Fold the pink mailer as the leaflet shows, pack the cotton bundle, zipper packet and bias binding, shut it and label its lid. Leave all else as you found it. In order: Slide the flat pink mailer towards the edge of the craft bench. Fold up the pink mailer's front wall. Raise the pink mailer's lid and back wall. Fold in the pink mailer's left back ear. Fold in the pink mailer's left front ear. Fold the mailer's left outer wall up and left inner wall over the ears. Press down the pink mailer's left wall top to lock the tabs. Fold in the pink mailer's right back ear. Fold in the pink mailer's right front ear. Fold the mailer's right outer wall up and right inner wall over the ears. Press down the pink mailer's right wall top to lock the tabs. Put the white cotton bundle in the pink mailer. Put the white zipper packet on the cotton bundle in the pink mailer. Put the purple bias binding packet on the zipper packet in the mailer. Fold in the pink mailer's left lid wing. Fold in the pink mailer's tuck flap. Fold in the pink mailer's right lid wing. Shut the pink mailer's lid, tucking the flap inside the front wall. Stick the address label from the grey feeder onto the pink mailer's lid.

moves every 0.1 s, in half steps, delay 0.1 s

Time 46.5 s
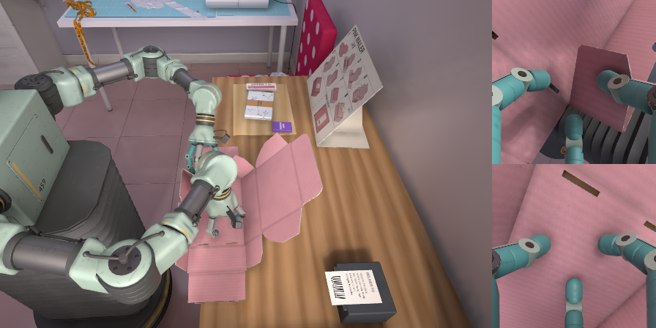C548 R486693369500600500400500497050t500467647i529517647m471517646e451633308 L467687411491572431491431429050t500533647i529484646m471483646e420641499

Ri495496500 L496494573503466500500
L485498571503468500500
L486500548503478500500t500499499
hold
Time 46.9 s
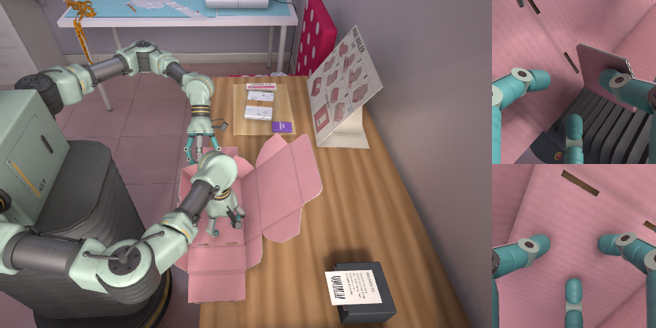C548 R486693369500600500400500497050t500467646i529517646m471516646e451633308 L466686422503573432504431427051t500535647i529484646m471483646e411640507

hold
Lt500499500
Rm492504503
R498528499t500501500 L495496503
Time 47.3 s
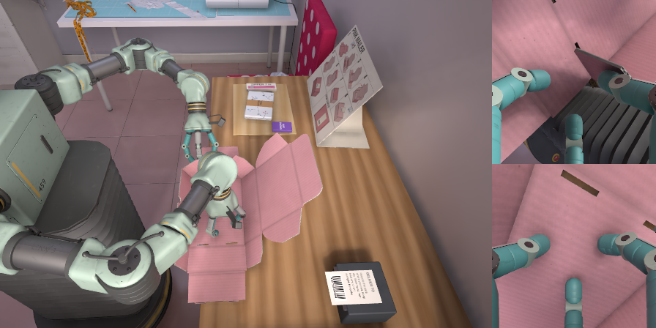C548 R486693368500600500400500497050t500467646i529516646m471516646e451633308 L466687425506573432507432427051t500533646i529484646m471483646e408640509

R498512499 L472480521e472484521
R497496495 L448466543498498499500e440478541
R497484476500498497500 L437476562493484496500e401488558
R494478451501498496500i499499500 L437498572485470493500
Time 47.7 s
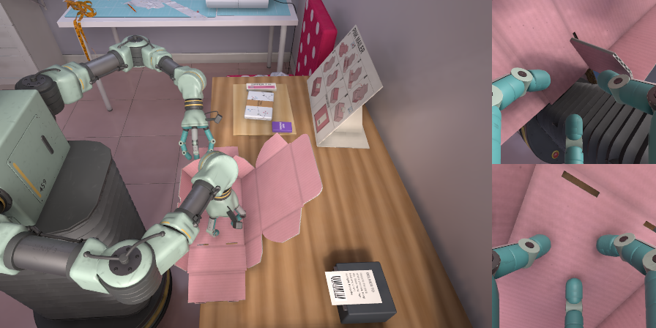C548 R486693368499600500400499497048t500467646i526515647m471517647e451633308 L461684429507573432507432427050t500533647i529484646m471483646e403637513

R493480415501496493500i503502500m499501500 L439528579478458489500
R491486390501496493500i504503500m505498498 L445546577472450487500
R492494376501494493500i504503500m507497497 L459564567470448485500
R497498380501494493500 L472574555472450487500
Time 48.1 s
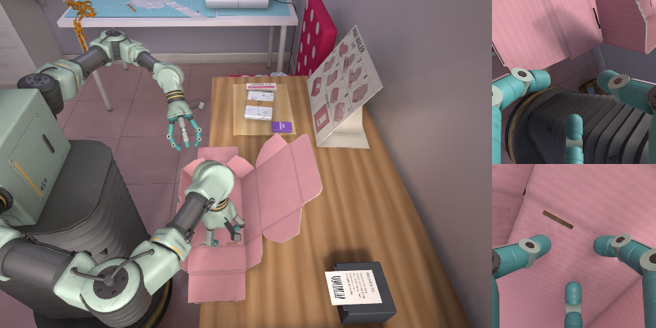C548 R485690356503600500400503494052t500467646i526515647m466519649e447631295 L451687443528563428519423439050t500533647i529484646m471483646e377639524

R509498406 L486570538479460490500
R524498434500498497500 L496562523485470493500
R533498455 L502554513490476494500
R535498462 L505554510490480494500
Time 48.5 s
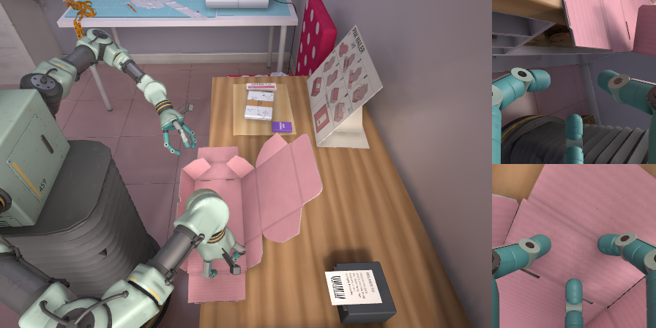C548 R487690337506600501401506492050t500468646i529517647m471517646e440630281 L448699451551550430527413458050t500533647i529484646m471483646e364640526

R540498468 L508552506491480495500
R548498475 L510550501491482495500
R554500483 L515550497491482495500e498568487
R556502495 L526540491e514558486
